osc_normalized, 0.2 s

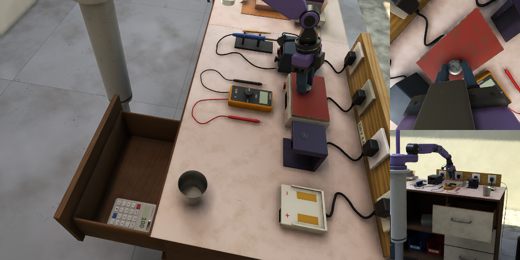R 446 597 841, 25 19 -95, 60 -80 0, 35. Camera 973 82 1452, -57 18 -80, 24 97 4

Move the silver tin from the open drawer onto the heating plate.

[0.000, -0.005, 0.000, 0.000, 0.000, 0.000, -0.14]
